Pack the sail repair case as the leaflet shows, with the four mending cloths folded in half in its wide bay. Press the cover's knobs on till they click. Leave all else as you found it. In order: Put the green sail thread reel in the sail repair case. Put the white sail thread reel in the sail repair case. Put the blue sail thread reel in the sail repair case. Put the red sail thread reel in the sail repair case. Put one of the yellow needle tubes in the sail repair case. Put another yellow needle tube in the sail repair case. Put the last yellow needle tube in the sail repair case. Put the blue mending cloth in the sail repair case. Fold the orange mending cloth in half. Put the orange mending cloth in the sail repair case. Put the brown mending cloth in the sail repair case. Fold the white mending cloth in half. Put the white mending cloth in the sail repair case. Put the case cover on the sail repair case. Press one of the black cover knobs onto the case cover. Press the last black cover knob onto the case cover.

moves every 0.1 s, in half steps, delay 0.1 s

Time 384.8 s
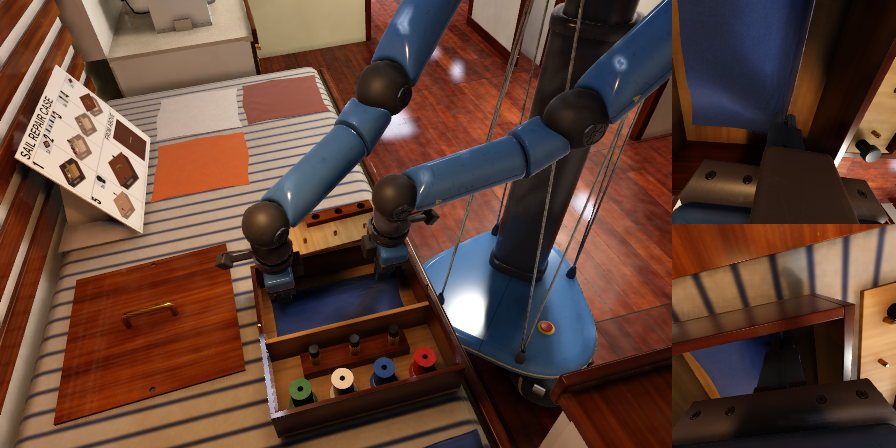C545 R467685391497599513475487596002e518602440 L515685403491599512475486596003e595608418

R500502500500500502500
hold
R500500500
hold
R498500500496500499500 L500500500495500497500
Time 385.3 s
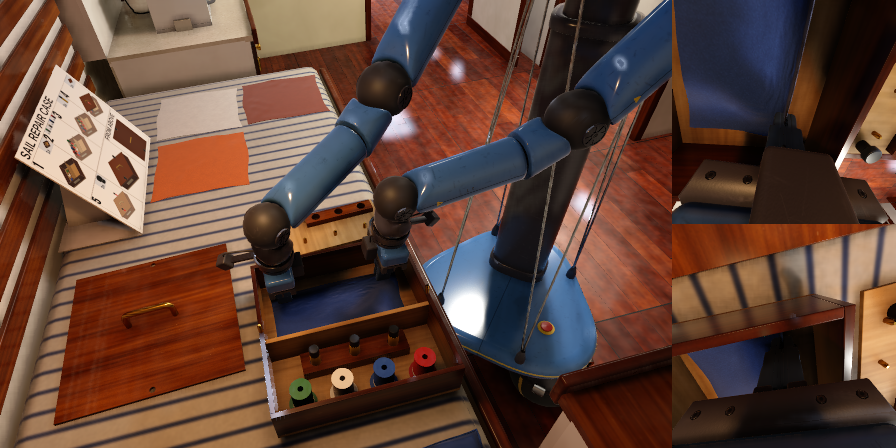C545 R467685391496599513476486596002e518602440 L516685403491599512475486596003e595608418

R498500500489500497500 L500500500489500497500
R499500502482500494500 L500500502483502496500
R500500502478500495500 L500500502478502493500
R499498502476500496500 L500498502475500492500
R499498502476500494500 L500498502476500494500
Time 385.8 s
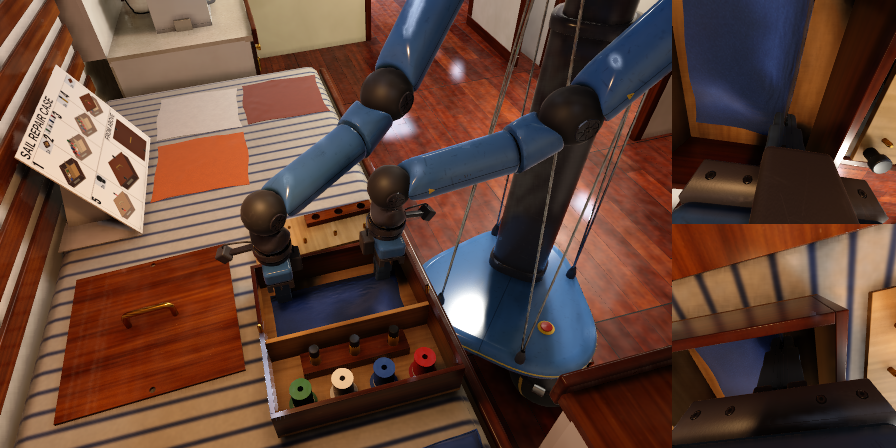C545 R466685391501600497475503597002e521610449 L516685403496600495476504597003e594607423

R500500500480500495500 L500500502481500497500
R498500500487500497500 L500500500487500497500
hold
hold
hold
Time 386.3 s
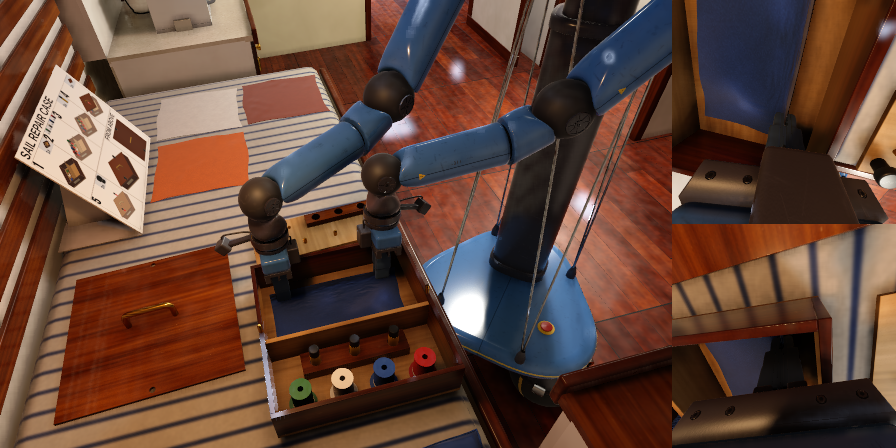C545 R466685391504599486475514596002e522613453 L515685403499599485476514596003e593607425

R500498500500500500511 L502500501500500500511
hold
hold
R500500500 L500498500
hold
hold
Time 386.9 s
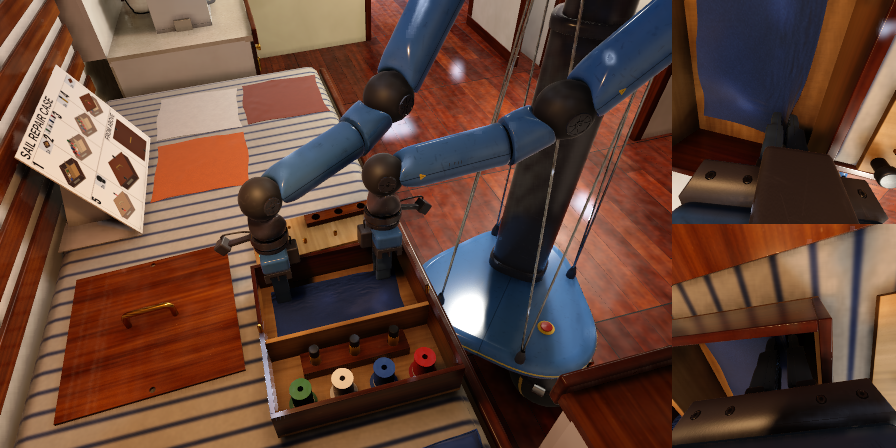C545 R466685391504599486475514596013e522613453 L516685404499599485476514596014e593607425

R500496502 L500496502
R499486504 L499486506
R499474506502500501500 L500474508502498500500
R499462506504500501500 L499462506504498501500
R500456502506500501503 L500456502507500502503
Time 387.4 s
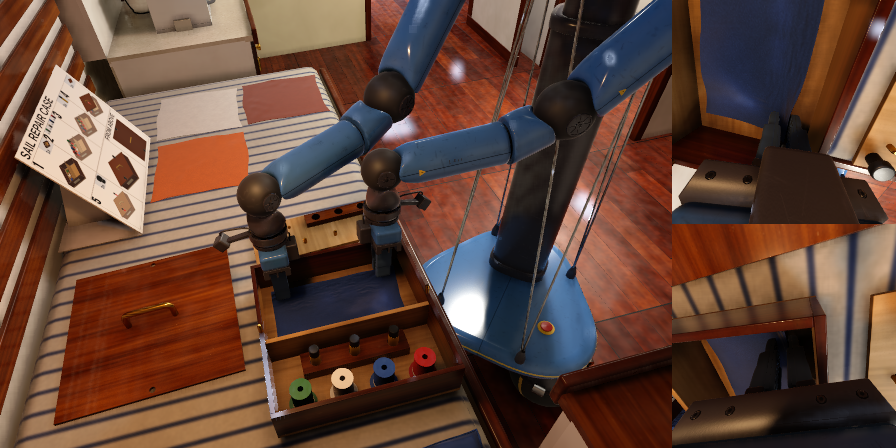C545 R466681392503599487475513596013e522614454 L515681405499599486475513596014e594609426

R501454498507500502500 L501456498507500502500
R504456491507500502506 L502456491507500502506
R504458484509500502500 L504458484506500501500
R505460478509500502509 L505462480508500500515
R508462475506500501500 L506464476508500500500
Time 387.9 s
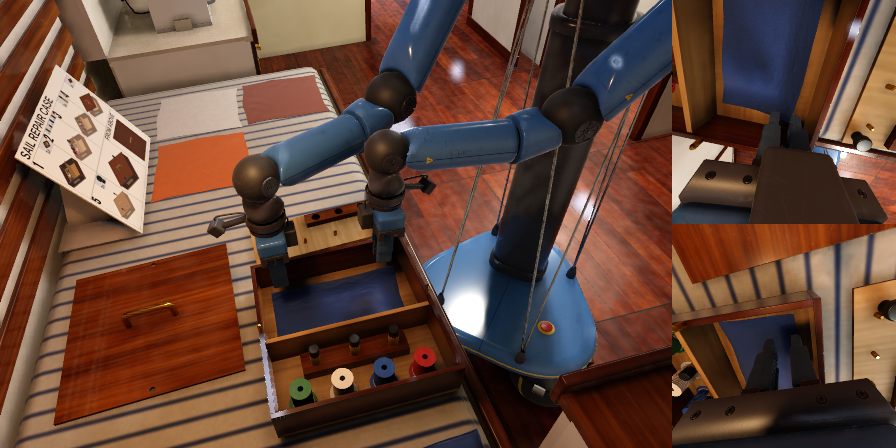C545 R467669390501600494475506597026e522611450 L516669403497600492475507597014e596610423

R512466474506500501512 L510466473506500499527
R516468471504500501500 L513468470505500497500
R518474471504500501509 L516472471505500497512
R518478473 L516478471505500497500
R515484478502500501504 L515486476503500497504
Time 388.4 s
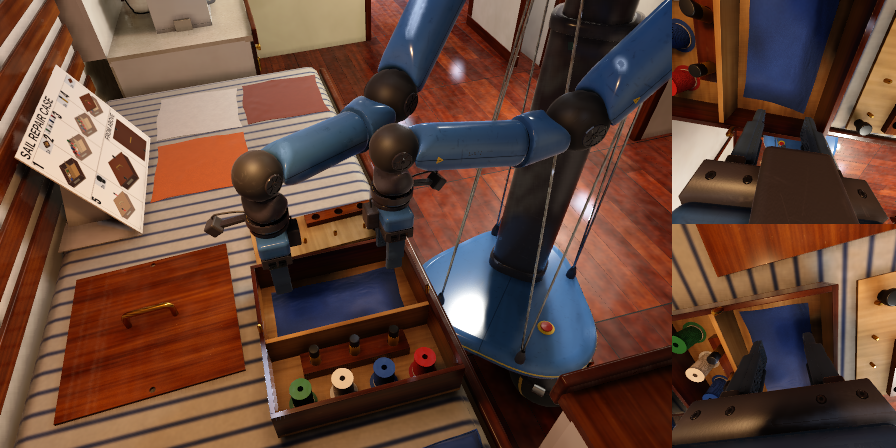C545 R470661382500600499475501597049e522607443 L519661395498600499475501597050e597609418

R512488483 L510490483501500498500
R508494490502500500500 L506494492501500498500
L501496498
hold
hold
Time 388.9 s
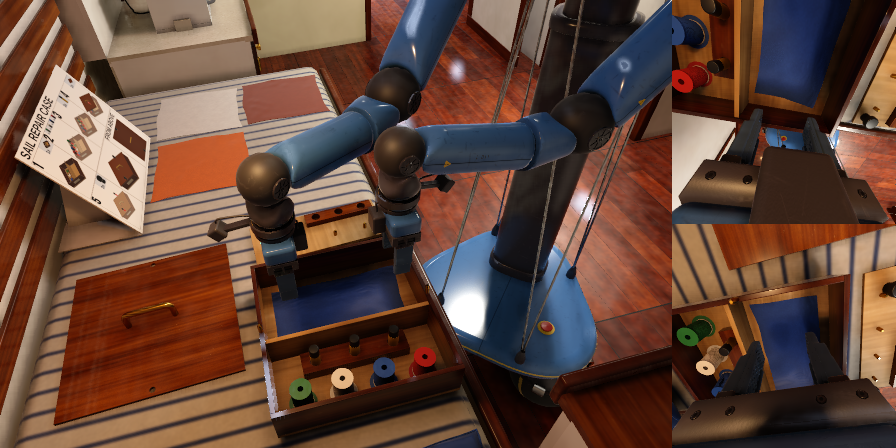C545 R473659379500600501475499597053e522605441 L521659392500600500475500597054e596609417

hold
B498498500
B495495500
B492492500
B489488500
B486485500
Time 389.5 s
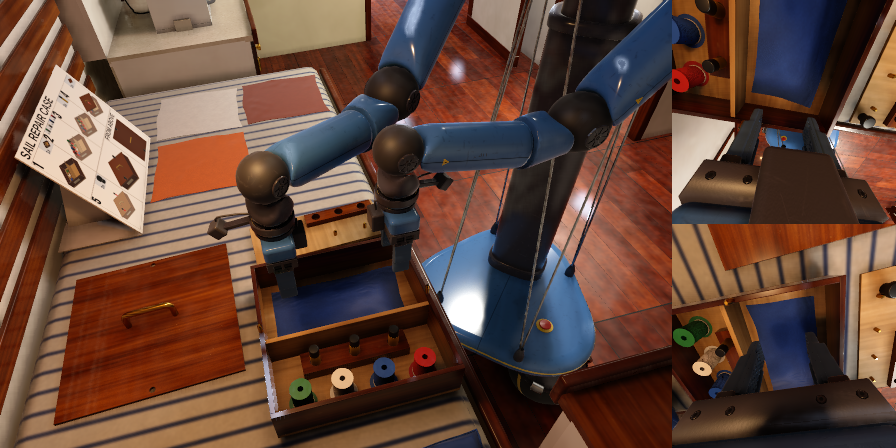C545 R472659382500600501475499597053e521605446 L520659395500600500475500597054e595609421

B482482499
B479479499
B477476500
L500498502 B475473500
B472471499
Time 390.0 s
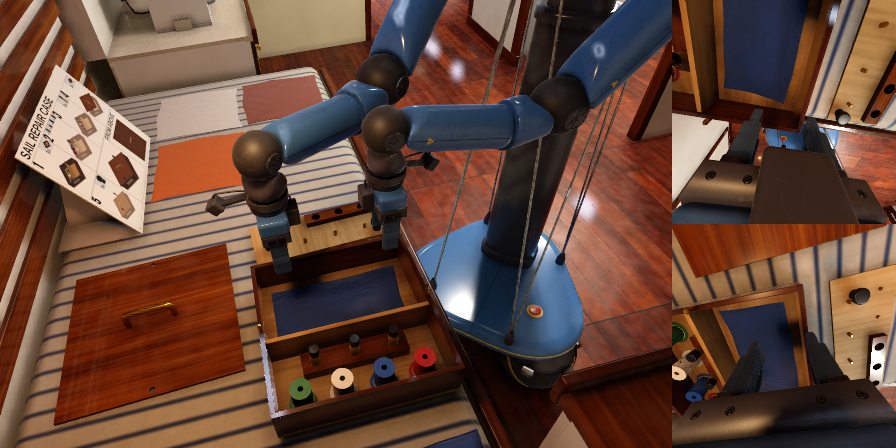C545 R468659398500600501475499597053e517605462 L516659410500600500475500597054e591609437

B470469499
R500498502 B468467500
B466465500
B464464499
B464463499
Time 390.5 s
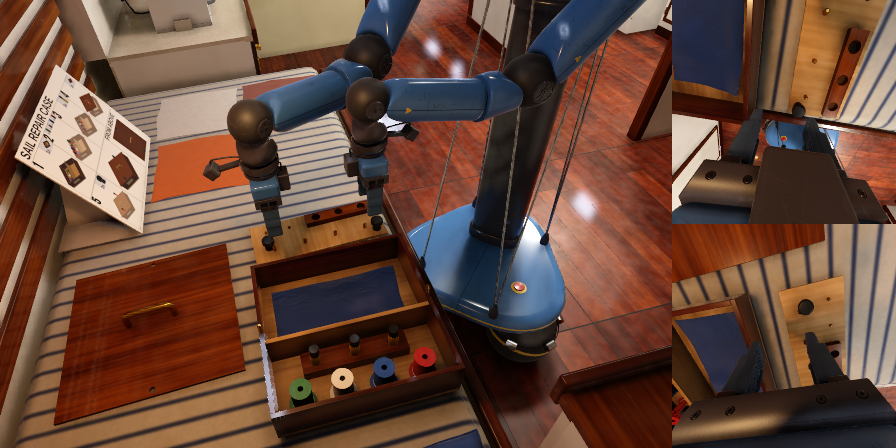C545 R461659422500600501476499597053e510605487 L510659435500600500476500597054e584609462

B463461499
B462460499
B461460499
B462460500
B462461500
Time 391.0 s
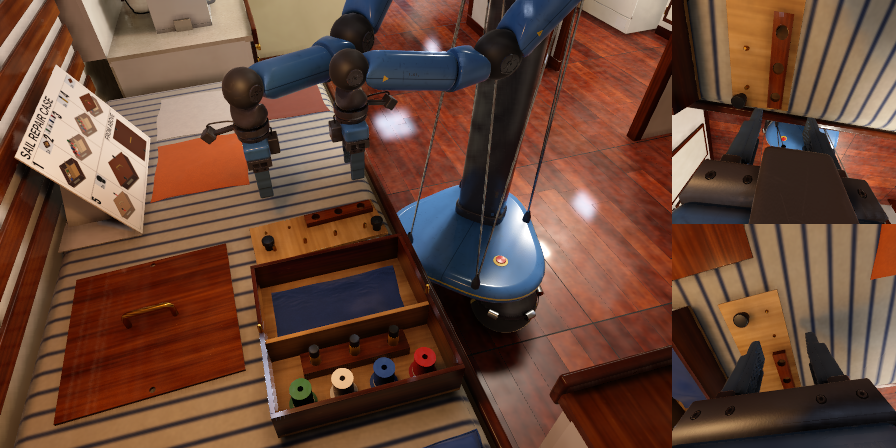C545 R453659452500600501476499597053e503605517 L502659464500600500476500597054e576609492

B462461499
B463462499
B464463499
B465464499
B467466499
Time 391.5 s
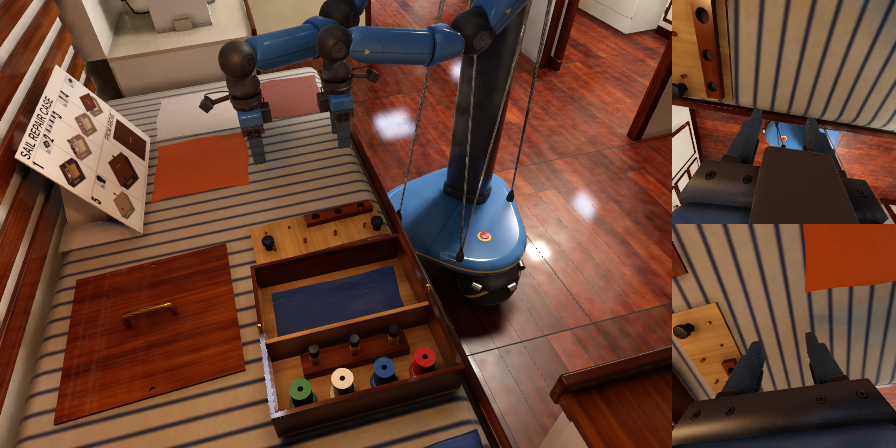C545 R446659481500600500476500597053e496605545 L494659493500600500476500597054e569609520

B469468500
B471470500
B473472500
B476475499
B478477499
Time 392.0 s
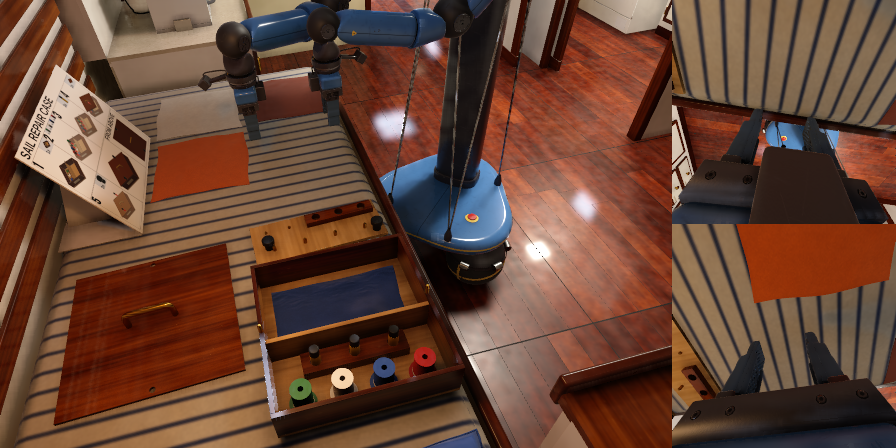C545 R440659504500600500476500597053e490605567 L489659516500600500476500597054e564609542

B481480500
B484483500
B487487500
B490490500
B494494500
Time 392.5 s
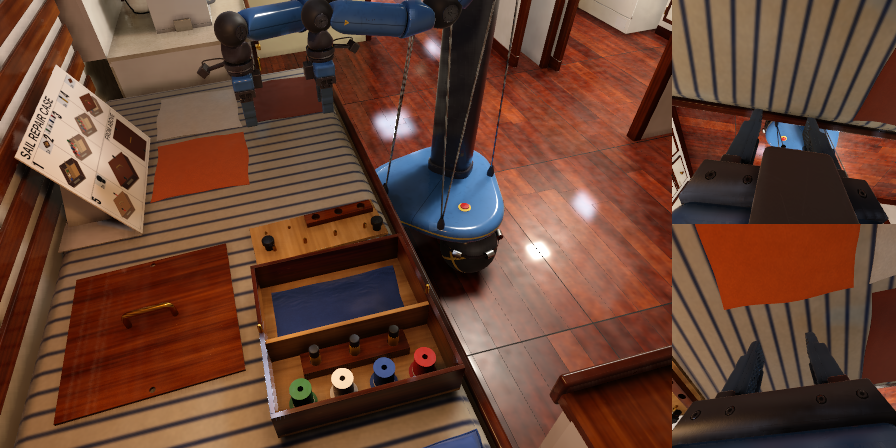C545 R436659517500600500477500597053e487606579 L485659529500600500476500597054e561609554

B497497500
hold
hold
hold
hold
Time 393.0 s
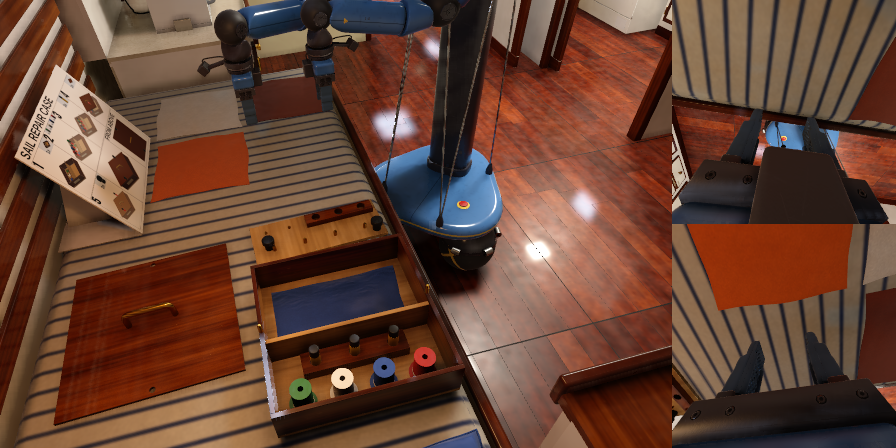C545 R436659518500600501477499597053e487605580 L485659530500600500476500597054e561609554

hold
R487506499499500504505 L507498488
R474516494497500511515 L516498471500498500500
R463526491494500518500 L522498457
R456536490494500524525 L528498446500498500500
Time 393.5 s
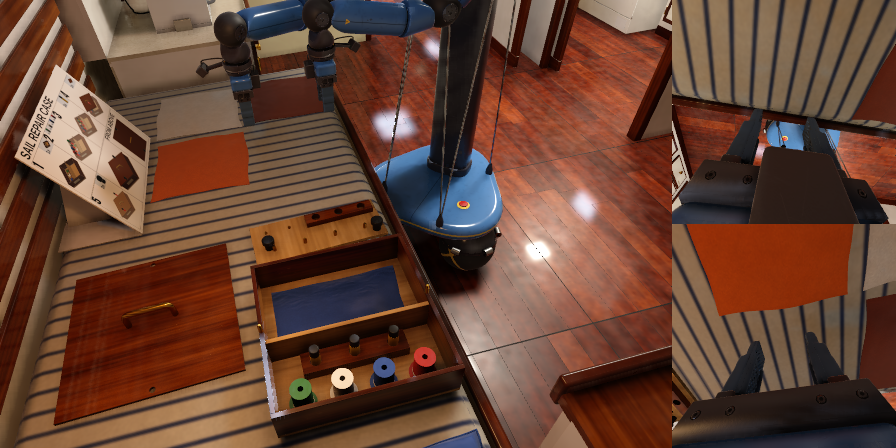C545 R432661518494600499477500597059e487605580 L487659526500600500476500597054e562609552

R456540490494500526500 L533498440500496500500
R461540491494498524510 L533498440
R468540494494498524500 L533498440500498500500
R476542496494500524500 L531498441
R484544496494500518500 L531498441498498500500
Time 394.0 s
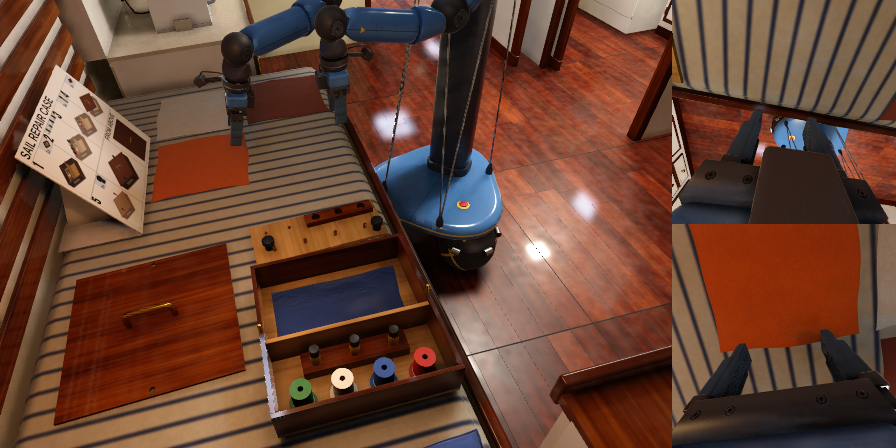C545 R422673515472596493476500597088e489608581 L496658510500600501473499596054e566610545

R489546497497500511504 L531496441498496500500
R492544500498500509500 L530496445
R496540499498500507500 L525498453
R498530499499500504500 L520498464
R498518500499500504500 L513498476
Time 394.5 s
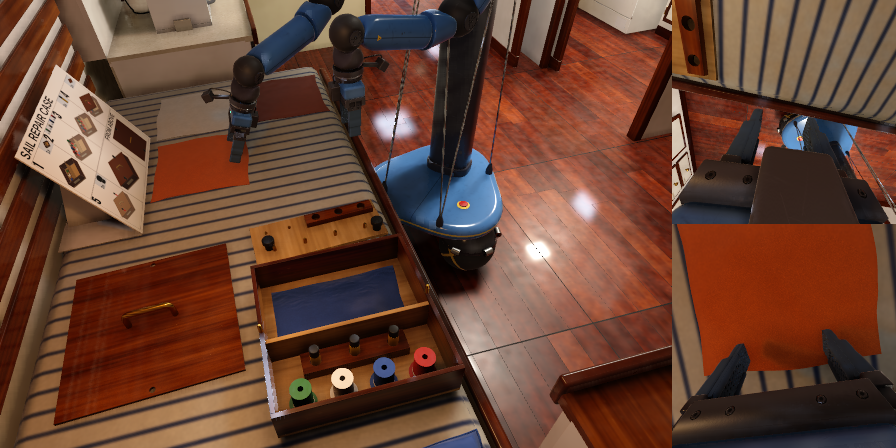C545 R419685515463593491476500597092e488606580 L503658495500600500472500596054e569610539

R500508500 L508498490
R502504501 L503500497500498500500
hold
hold
hold
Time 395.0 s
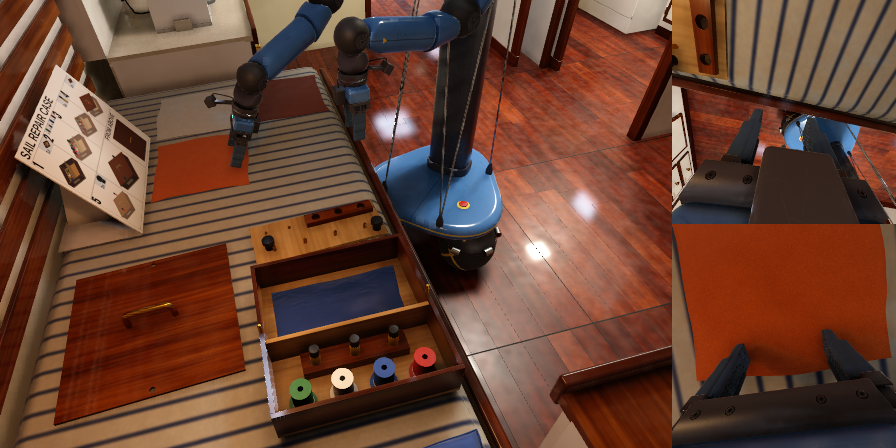C545 R419686515462592491476500597092e488606580 L504658493500600500471500596054e570610538

R500502500
R500504500
R500504500
R500504502
R500504502
R500506502
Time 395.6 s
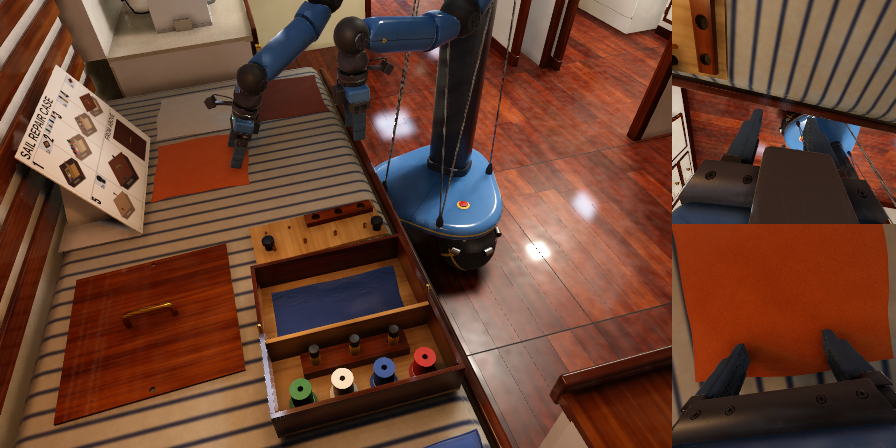C545 R419687515462592490476500597092e488606579 L504658493500600500471500596054e570610539

R509506504
R518506506
R529506509
R540506511
R548506513
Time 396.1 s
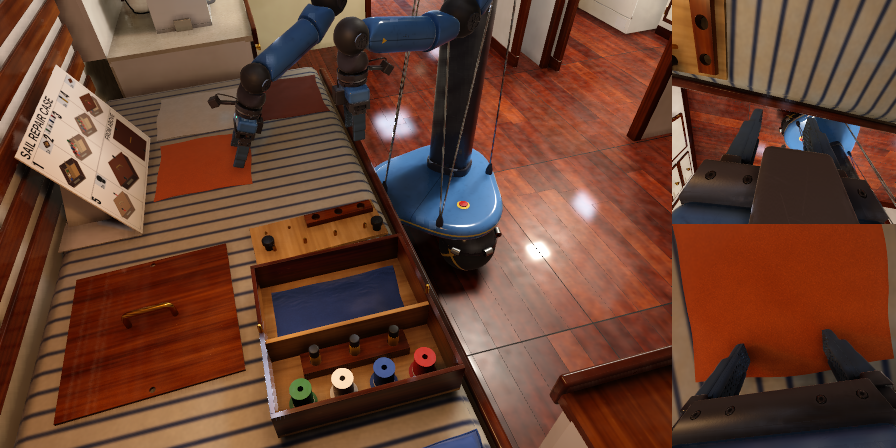C545 R423687516461592490476500597092e493611583 L504658493500600500471500596054e570610538

R555506515
R558508517
R560508516
R560508516
R558508517
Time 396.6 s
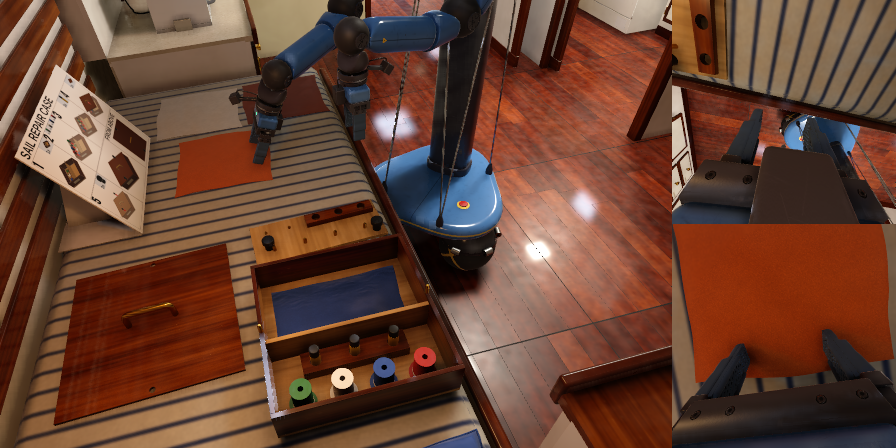C545 R437687519461592490476500597092e504621592 L504658493500600500471500596054e570610538

R558508517
R560508516
R560508516
R558508517
R558506517
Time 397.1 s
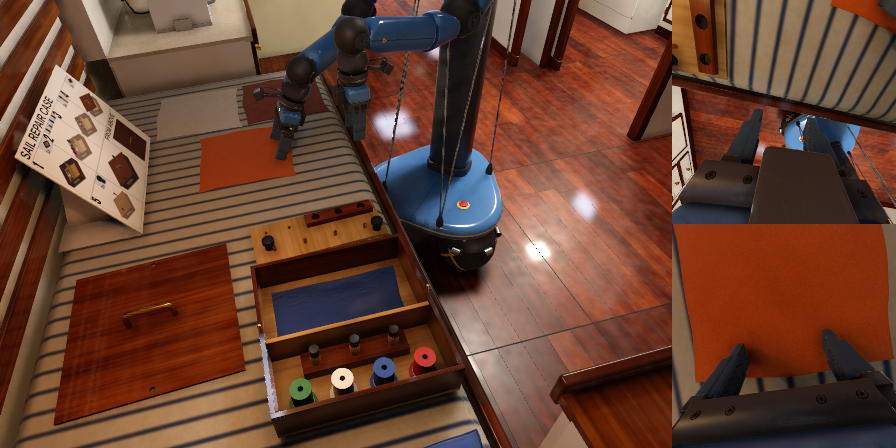C545 R452687523461592490476500597092e512626600 L504658493500600500471500596054e570610538

R558508517
R560508516
R560506516
R558506517
R557506515
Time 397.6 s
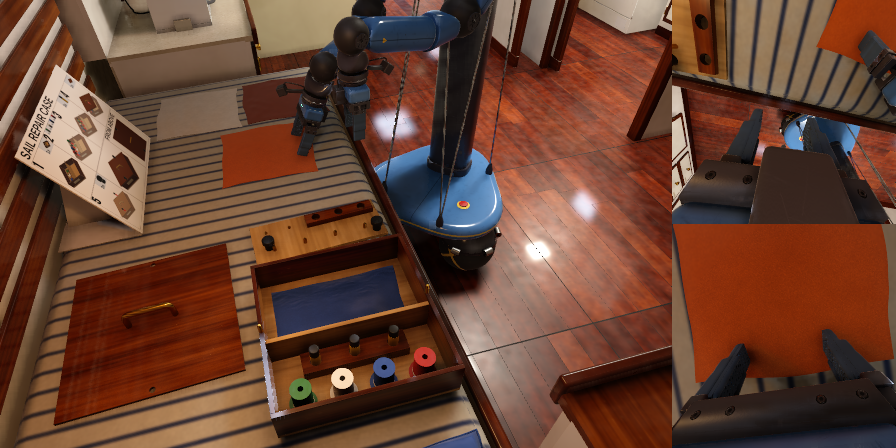C545 R467687526461592490476500597092e519630607 L504658493500600500471500596054e570610538

R558506517
R556506517
R551506514
R542506512
R533506510
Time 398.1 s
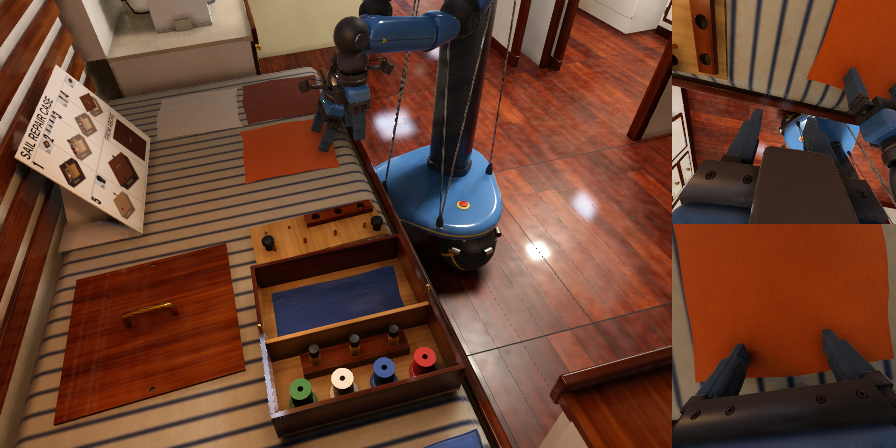C545 R480687530461592490476500597092e524631613 L504658493500600500471500596054e570610538

R525506508
hold
R507506502
hold
hold
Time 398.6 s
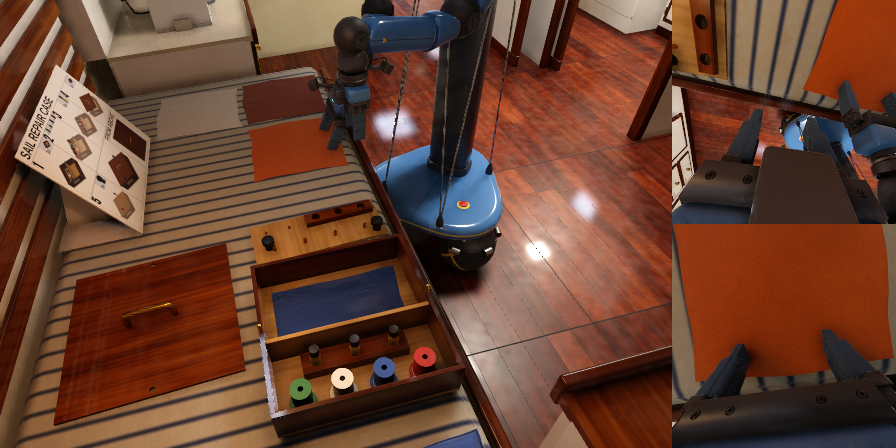C545 R484687531461592490476500597092e525631614 L504658493500600500471500596054e570610538

R500490502 L499500502
R496470501501500498494 L497500505
R480450495502500493496 L493500514
R465442492503500487490 L491502523
R450450490502500485500 L488504528
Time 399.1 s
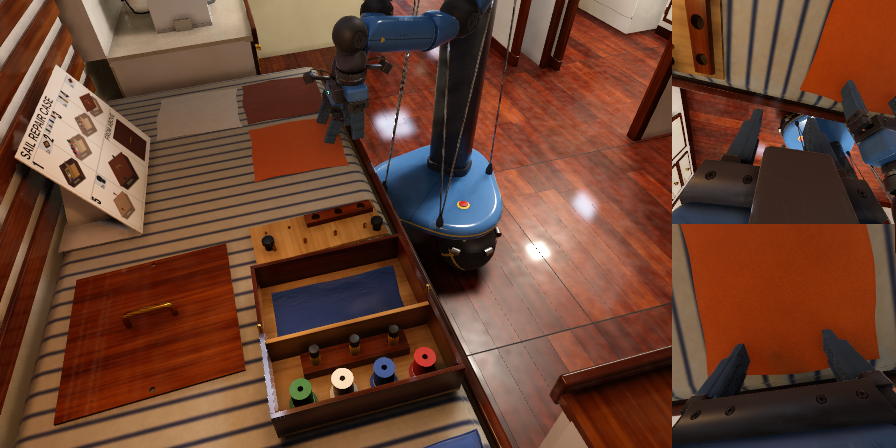C545 R480678530466594492476500597089e523631611 L503658496500600500471500596054e569610540

R439460486504500484488 L485506531
R435468485504502484500 L483506533
R433474486504502484488 L483504533
R430476484504500484500 L482504537
R430478484505500486493 L481506542
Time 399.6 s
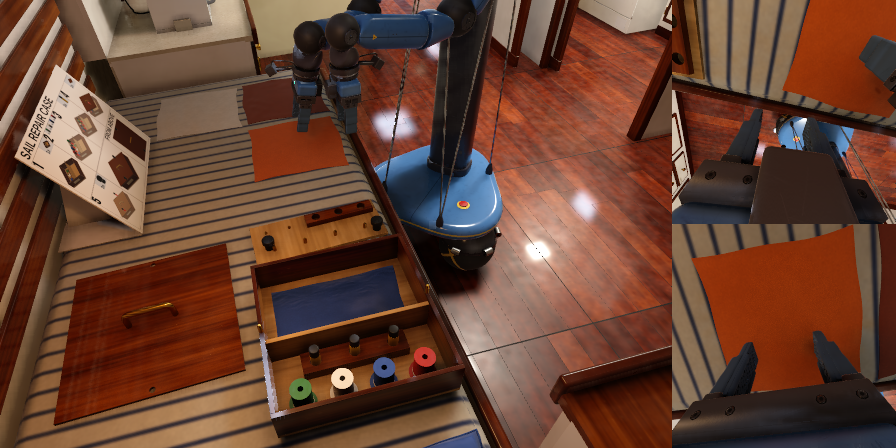C545 R462669526481598495476500597071e511625598 L499660505500600500471500596054e568611544

R430480484504500484500 L477508549500502500500
R430484484504500484495 L475510556
R437486487502500485500 L472510562500504500500
R446488489503502487496 L469510567500506500500
R454492489501502489500 L471510565500508500500
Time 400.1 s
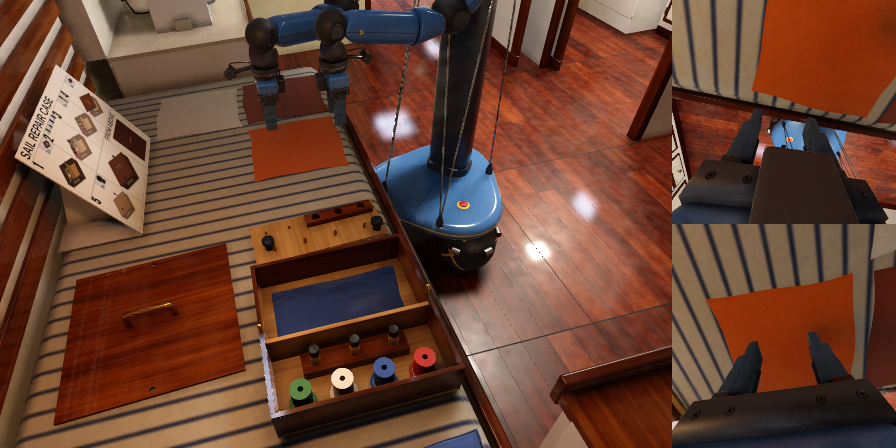C545 R444665522495600499477499597055e495614586 L491662521500600500474500597054e565612551

R465494490502500491500 L473510558502506500500
R476496494501500494500 L480506544502504500500
R483498496501500496500 L487502530500502500500
hold
R500498498 L499500502
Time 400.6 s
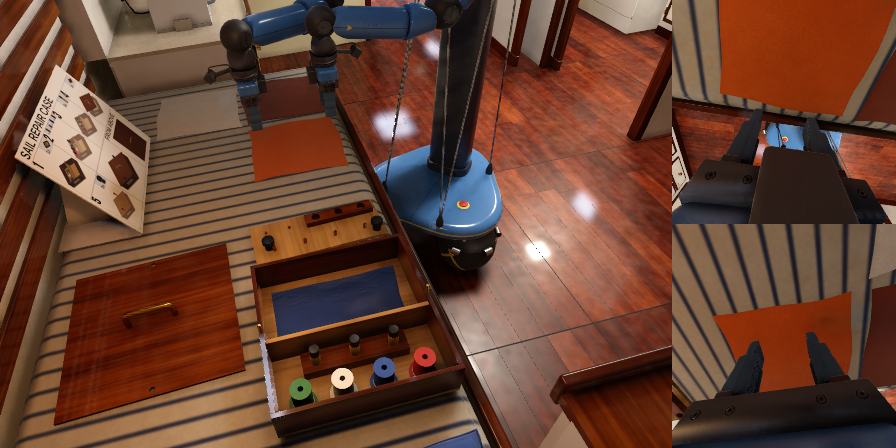C545 R438665520501600501477500597055e488608582 L487664531501600500477500597054e563611555

L500500500
hold
hold
hold
R500510500 L500510500
R498524500 L500524500
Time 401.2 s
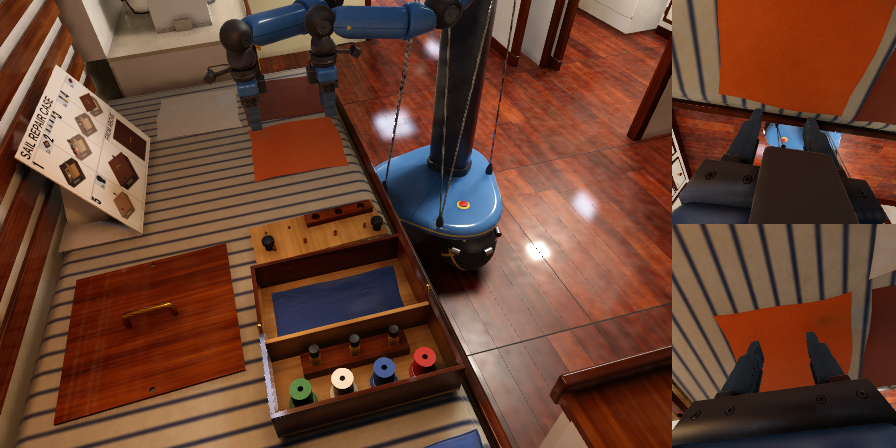C545 R438666520501600501477500597055e488608582 L486665531500600500477500597054e563611555

R498538500499500502500 L500540500
R498548499 L498552500
R498554499 L499556502
R498552499 L500554502
R500552500 L500554500
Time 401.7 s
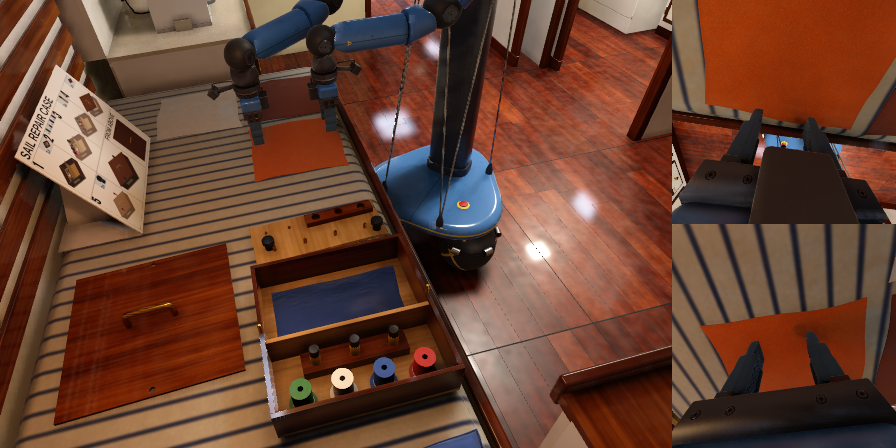C545 R437679520500600500477500597055e487606581 L486678532501600500477500597054e562610555

R500552500 L500552500
R500540500 L502540500
R500522500 L500524500500500502500
R500510502 L500510500
hold
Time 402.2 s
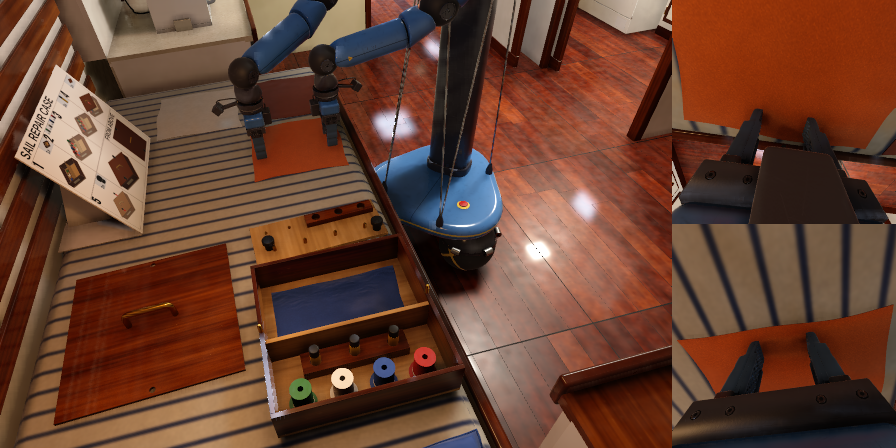C545 R437688520500600500477500597055e485603578 L486688532500600500477500597054e560608555

hold
hold
L500500500
R500502500 L500502500
R502506500 L500506500
R502506500 L500506500
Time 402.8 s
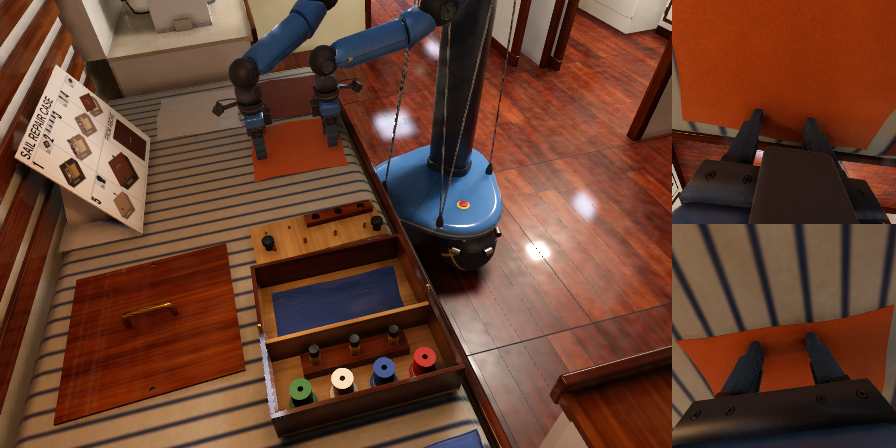C545 R437688520500600500477500597055e485603578 L486688532500600500477500597054e560608555

R500506500500500500497 L500506500
R500506500500500500500 L500510500
R500506500500500500490 L500510500500500500490
R500506500500500500490 L500510500500500500490
R502506500500500500490 L500508500500500500490
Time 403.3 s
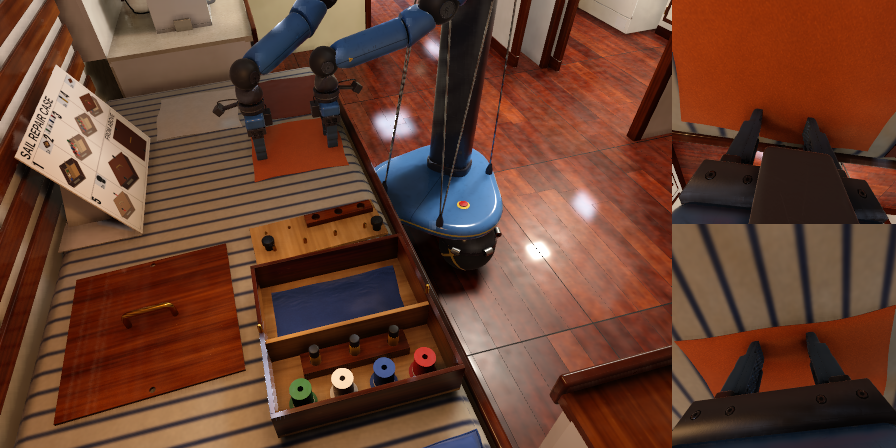C545 R437688520499600500477500597052e485603578 L486689532500600500477500597054e559607554

R502508500500500498495
L502508501500500500497
R500506500
L502508500
hold
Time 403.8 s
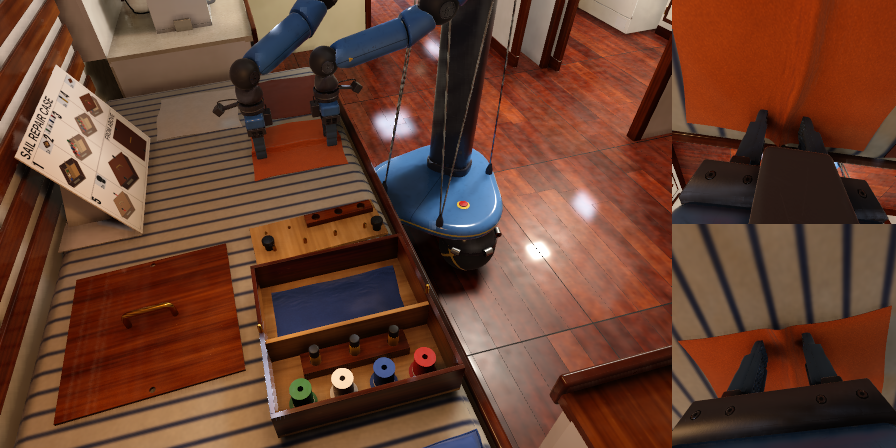C545 R437688520499600500477500597041e485603578 L486689532499600500477500597042e559608555

R500506500500500500490 L502508500500500500490
L502508500500500500490
R502506500500500500497 L502508500502500500497
hold
R502506500501500498490 L502508500500500498490
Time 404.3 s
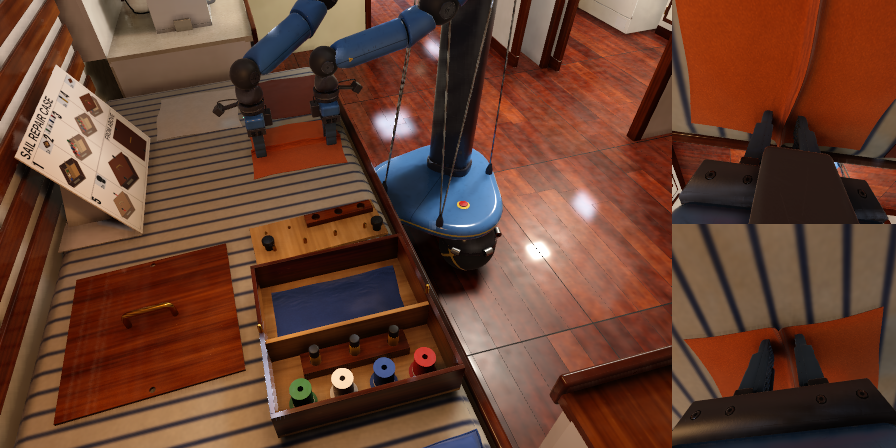C545 R437688520499600499477500597028e486603578 L486689531499600500477500597029e559607554

hold
R500506502500500500497 L502508501500500500497
hold
R500508502500500498492 L502506501500500500491
R500508502501500498492 L502508501502500500491
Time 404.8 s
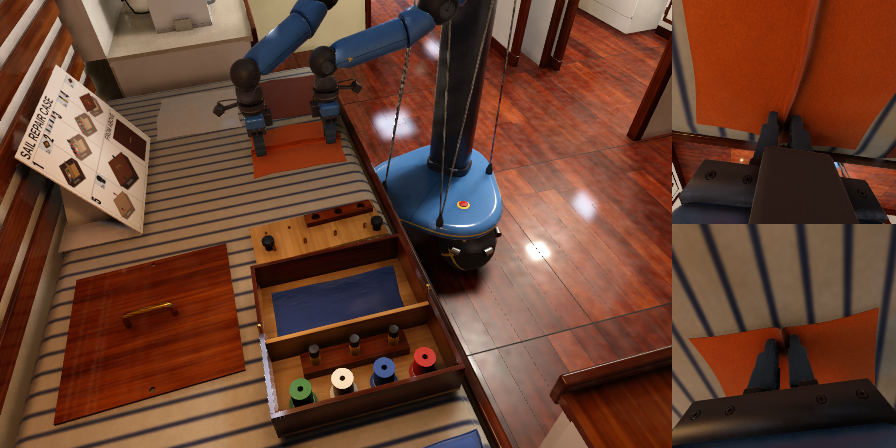C545 R437688520499600499477500597009e485603578 L486689531500600500477500597010e559608554

R500508502502500500495 L500508502502500500495
hold
R502506501 L502510501
hold
hold
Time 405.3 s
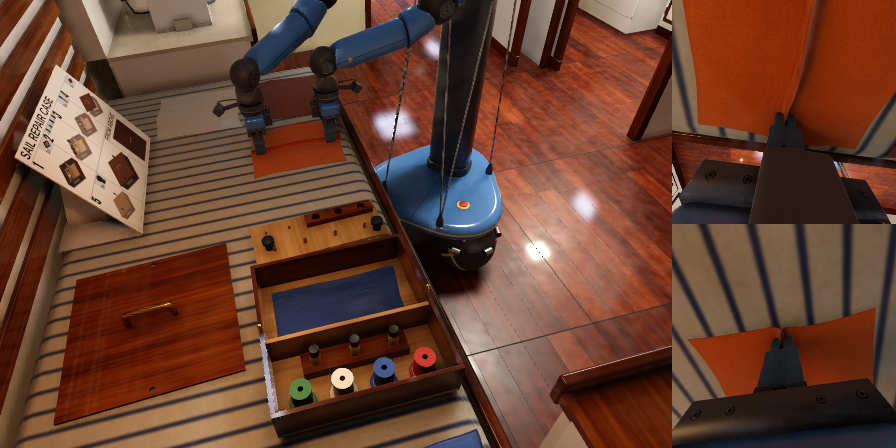C545 R437688520499600500477500597002e485603578 L486689531500600500477500597002e559607554

R500490502 L502494501
R500474502500500498500 L502476501
R500454500 L500456500
R502442500 L500442500
R502440501 L502438501
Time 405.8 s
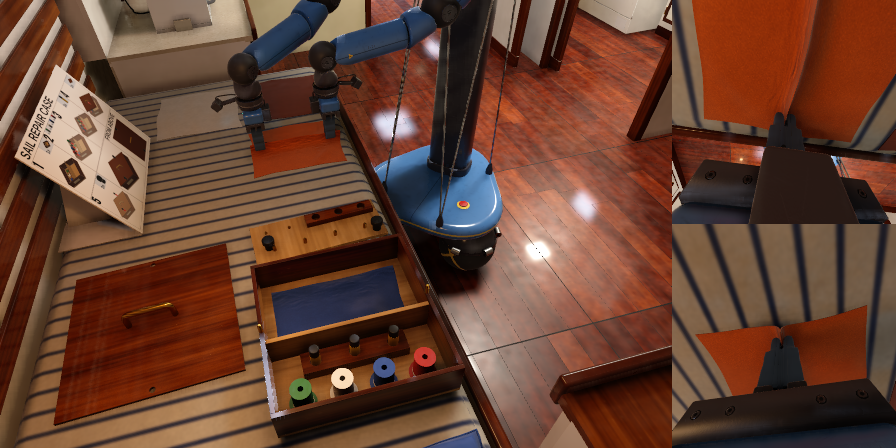C545 R437681520500600499477501597002e488607581 L486682531500600500477499597002e562610555

R500440500501498498500 L502440501
R500442498 L500442500
R498442499 L498442499500498498500
R497442497 L497442495
R496440493 L497440495
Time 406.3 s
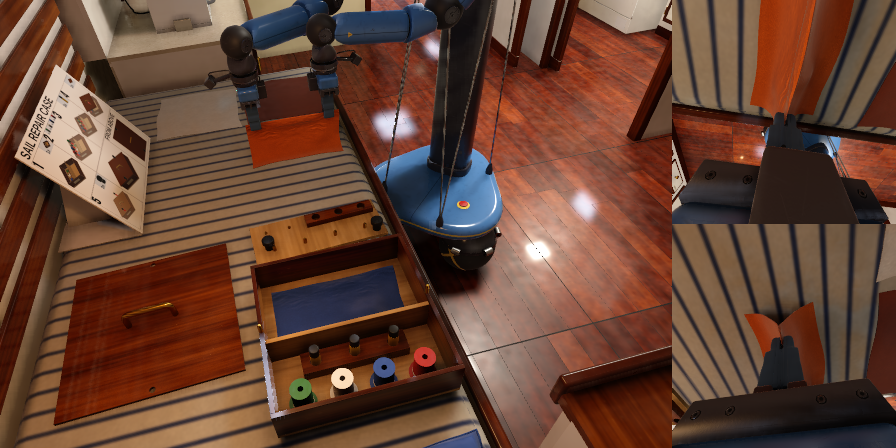C545 R437665520501600500476500597002e488607581 L486666531500600500476500597002e562610555

R496440491 L496440493
R496442491 L496442491
R496442491 L496442491499500502500
R496442491 L496442493
R496446491 L496448493499500502500
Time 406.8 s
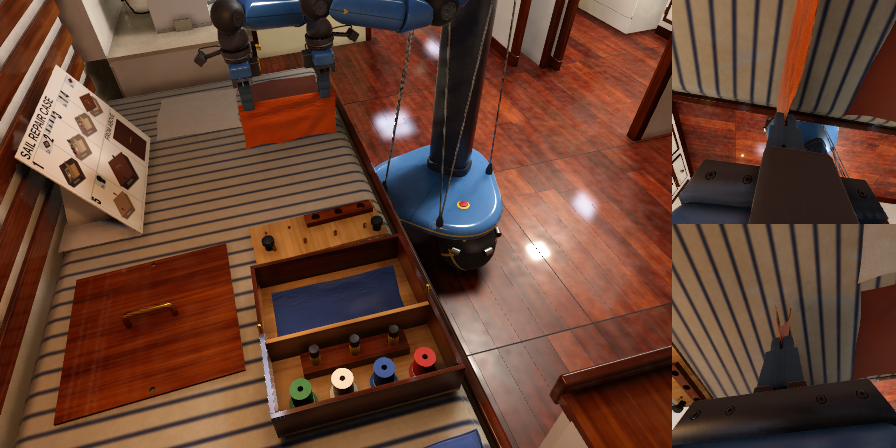C545 R436649517501600500476500597002e485603578 L485649529499600500476500597002e559607554

R496452493 L496454493
R497464495 L497464495500500502500
R497476497 L499476496500500502500
R500488498 L500488498
hold
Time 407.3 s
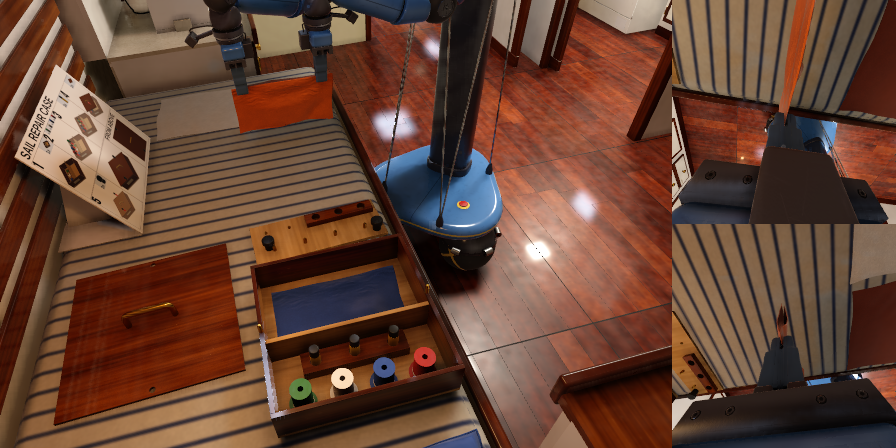C545 R435639515501600500476500597002e484599576 L484639527497600499476500597002e558605552

hold
hold
hold
B501501500
B503503500
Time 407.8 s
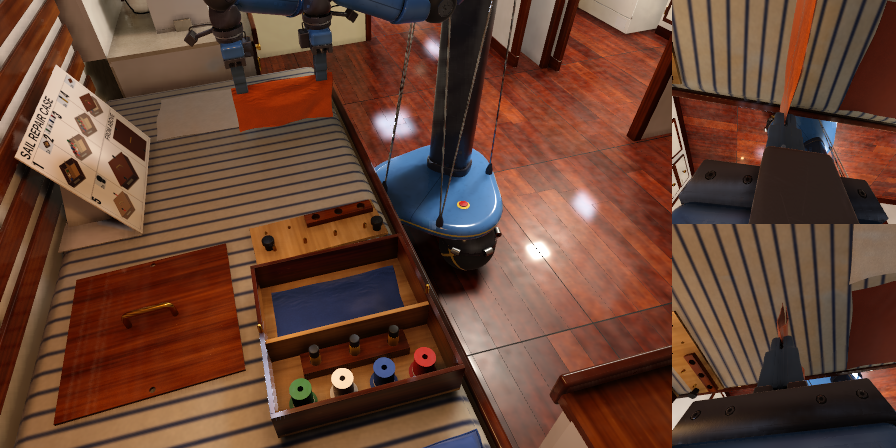C545 R435639515501600500476500597002e484599576 L484639527497600499476500597002e558605552

B506506500
B509509500
B512512500
B514515500
B516517500
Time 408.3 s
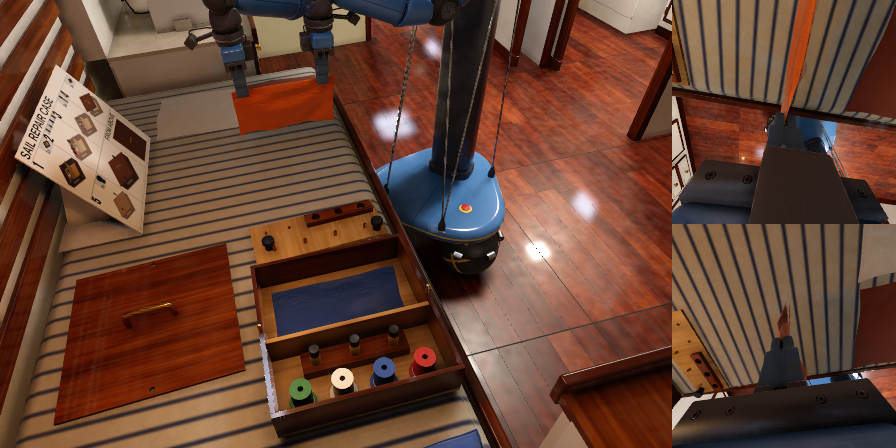C545 R437639508501600500476500597002e485600568 L486639520497600499476500597002e559605545

B518519500
B520521499
B522524499
B524526500
B526528500
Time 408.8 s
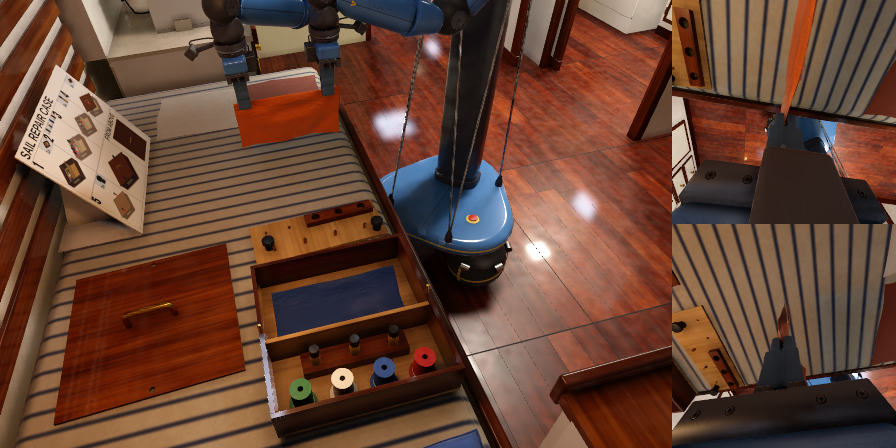C545 R441639492501600500477500597002e490600552 L490639504497600499476500597002e564605529

B528529500
B530531499
B531532499
B532533499
B532534500
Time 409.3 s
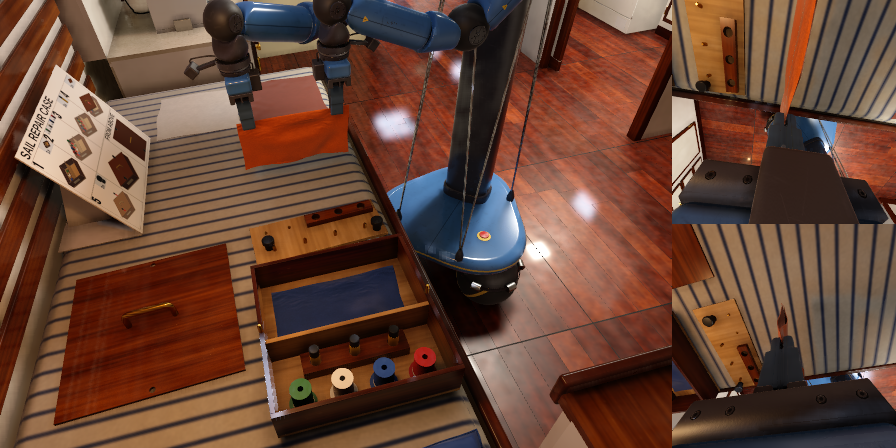C545 R447639469501600500477500597002e495600529 L495639481497600499477500597002e569605506

B533535500
B534536500
B535536500
B534536499
B534536499
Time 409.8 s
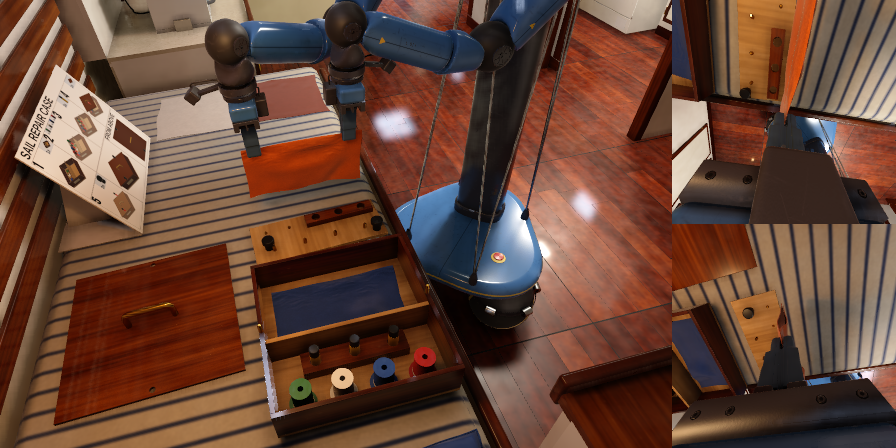C545 R453639443501600500477500597002e502599503 L502639455497600499477500597002e576605479

B534536499
R500498502 B534535500
B533534500
B532533500
B530532499
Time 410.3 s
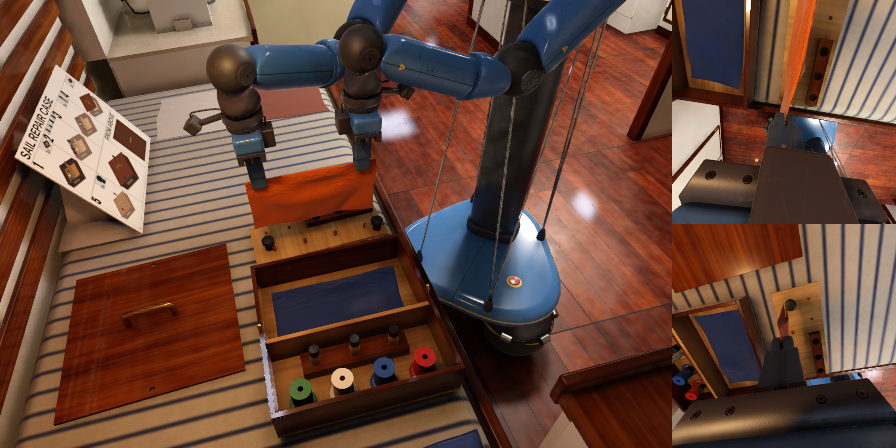C545 R460639418501600500477500597002e508600478 L508639429497600499477500597002e582605454

B529531499
B528530500
B527528500
B525526500
B523524500
